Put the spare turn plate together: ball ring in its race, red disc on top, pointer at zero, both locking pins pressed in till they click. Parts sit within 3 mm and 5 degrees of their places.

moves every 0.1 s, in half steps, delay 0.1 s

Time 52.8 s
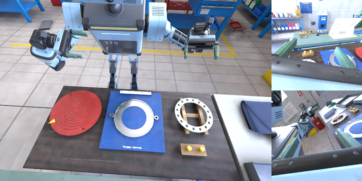C555 R445592379599507490488539409110e363653416 L578588352471507404407522530110e613641452

hold
R500494500e492490503 L500494500
R500480502e481468510 L500480502e493496487
R500464502498500500500e475446514 L500464502498500500500e488488479
R500452500e473434512 L500450502e492474479
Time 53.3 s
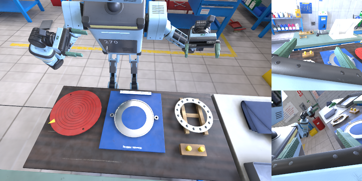C555 R445588379599507490488539408110e360647417 L578583352471506404407522530110e612639450

R500444500e474428506 L502444502e498462476
R500450502e483438508 L502450500e497464484
R500456500e489444511 L500456500e495464490
R498458500e489446515 L500458500e493466493
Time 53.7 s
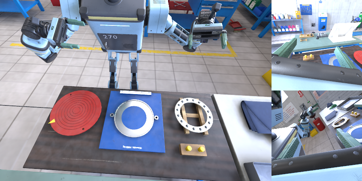C555 R445577379599507490488538408110e356633419 L578572352471506404407522529110e611631446

R498460500e487444517 L500460500e491466493
R500470498e490450523 L500470498e488474497
R500488496502500500500e490464525 L500490496502500500500e484486501
Re493484515 Le490498501
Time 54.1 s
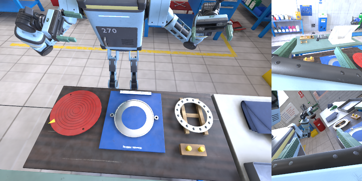C555 R445570379599507490489539409110e353622423 L578566352471507405407522530110e609625445

L500504500
hold
hold
L500498500
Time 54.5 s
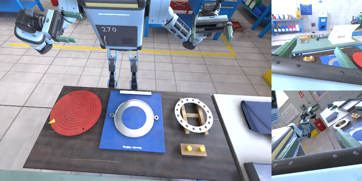C555 R445571379599507491489539409110e353622424 L578566352471507405407522530110e609626445

B505498499
B516493497
B530486495
R495504488 B541480494
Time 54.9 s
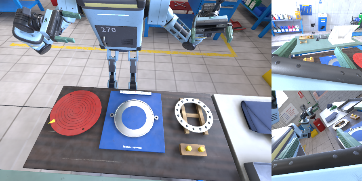C555 R442570374599507490488539409110e349622418 L575566346470507405407522530110e605626438

B545478493
B542481494
B532486495
B517492497
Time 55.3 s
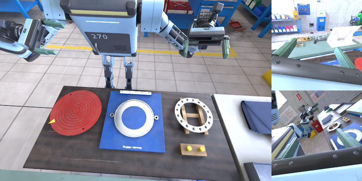C555 R430571355599507488486539409110e340622403 L562566325469507405408522532110e596626418

hold
hold
hold
hold
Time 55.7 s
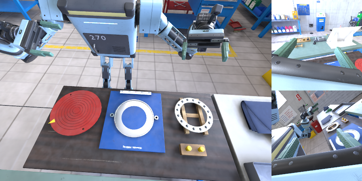C555 R430571356599507488486539409110e339622403 L562566325468507405408522532110e595626417

hold
hold
hold
hold
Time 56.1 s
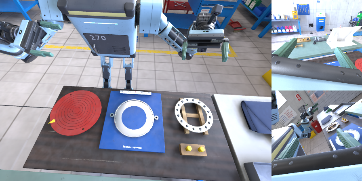C555 R429571356599507488486539409110e339622403 L562566325468507405408522532110e595626417

hold
E503501
E521509
E549521
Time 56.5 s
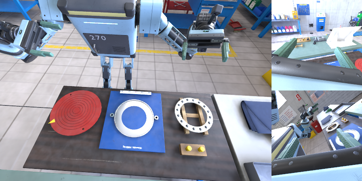C555 R429571355599507488486539409110e339622403 L562566325468507405408522532110e595626417

E575532
E582535
E566528
hold
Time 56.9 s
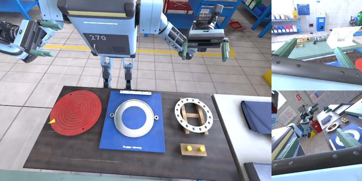C555 R429571355599507488486539409110e339622403 L562566325468507405408522532110e595626417

hold
hold
hold
hold
hold
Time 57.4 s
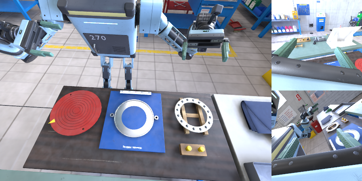C555 R429571355599507488486539409110e339622403 L562566325468507405408522532110e595626417

hold
L509514498504498501460
L520530497506496500460
L532550497512494501460
L543568496516492502460
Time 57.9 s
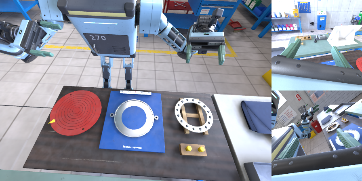C555 R429571355599507488486539409110e339622403 L566572324471512405407520531074e593628420

L552584494520492502474
L556590493522490502500
L558590494522490502500
L558592494522490502500
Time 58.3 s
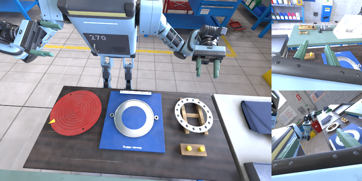C555 R429571355599507488486539409110e339622403 L577591323477526406405513527048e589633427

L556592493522490502500
L555592495520488502500
L557592496520488502500
L557592496522490502500
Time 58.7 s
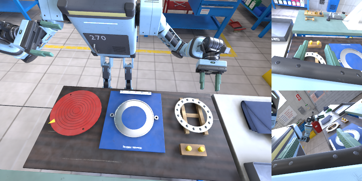C555 R429571355599507488486539409110e339622403 L589611322483540410403508521048e587635432

L557590496522490502500
L557590496522490502500
L557590496522488502500
L557590496522488502500
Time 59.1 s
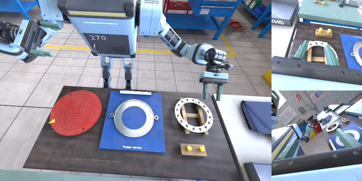C555 R429571355599507488486539409110e339622403 L602631321489554417401503515048e588634433

L553586496520490502500
L549574497518492501500
L536556498515494500500
L523536500508494500500
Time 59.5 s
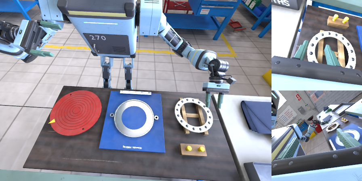C555 R429571355599507488486539409110e339622403 L612647320493565424400500510048e590632431

L512518501504496499500
hold
hold
hold
L498512491e493508490
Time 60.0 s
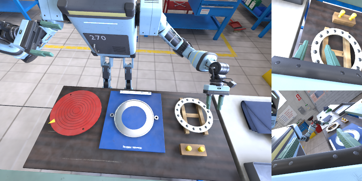C555 R429571355599507488486539409110e339622403 L613650320494566425400500508048e590632431

L496526484
L495536482
L496540484499498502500
L499536489
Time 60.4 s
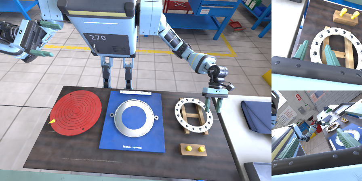C555 R429571355599507488486539409110e339622403 L612656317494566426400500508048e588635428

L501528496500500500500
L500516500
L499506502
hold
